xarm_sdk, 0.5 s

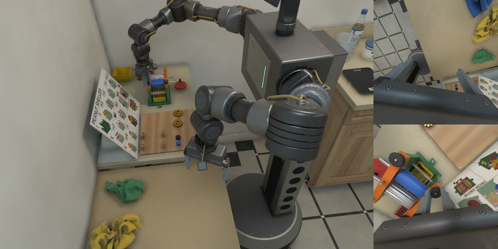R 572 -420 143, 0 0 -100, 59 81 0, 24. L 400 340 313, 0 0 -100, 84 -54 0, 110. Base. Camera 508 874 1059, -7 -71 -70, -99 16 -6
right.set_servo_cartesian([572.3, -419.6, 143.4, 179.9, -0.1, 143.8])
right.set_gripper_position(183)
left.set_servo_cartesian([400.4, 339.9, 313.2, 179.7, -0.1, 57.4])
left.set_gripper_position(850)
base.move(0.0, 0.0, 0.0)

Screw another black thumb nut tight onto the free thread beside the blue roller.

right.set_servo_cartesian([572.8, -420.0, 143.7, 179.9, -0.1, 189.2])
right.set_gripper_position(299)
left.set_servo_cartesian([400.6, 339.7, 313.4, 179.7, -0.1, 57.4])
